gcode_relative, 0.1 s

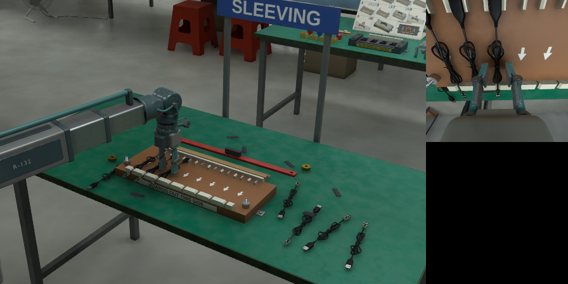R 678 215 53, 0 0 -100, 55 -83 0, 34. Base. Camera 186 -1218 903, 37 81 -45, 91 -41 1

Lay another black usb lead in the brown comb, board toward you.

G91 G1 X-9.5 Y3.7 Z3.0 A0.0 B0.0 C-6.8 S33.8
